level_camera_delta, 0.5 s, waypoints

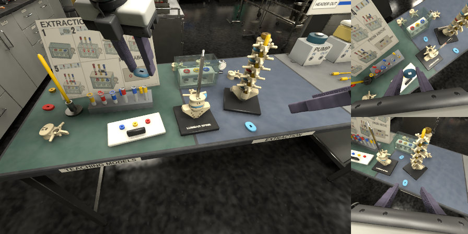R 326 258 295, -24 78 57, 92 -1 40, 75. L -87 206 372, 10 93 35, 95 1 -30, 43. Base. Head 5 46. Camera 441, 0 72 69, 100 0 0

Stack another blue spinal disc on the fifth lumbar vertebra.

R500500500500500500500 L657434538505440499490 B500500500
